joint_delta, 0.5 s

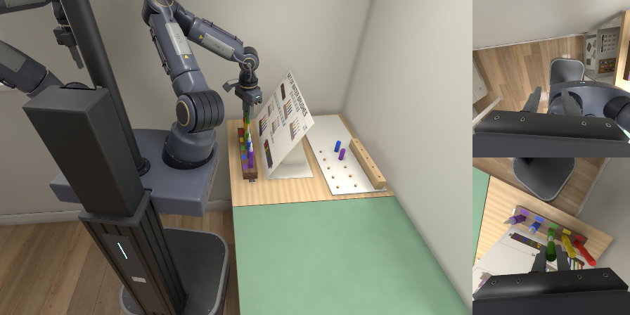R joints -45 66 -96 128 64 60 147, 321 -309 205, 0 0 -100, 74 68 0, 18. L joints -17 -21 1 121 -18 86 20, 236 236 422, 0 0 -100, 0 -100 0, 40. Torso joints 590. Base. Camera -591 -410 806, 73 12 -67, 15 -99 -2

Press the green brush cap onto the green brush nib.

R506498502499501498495482 B500500500
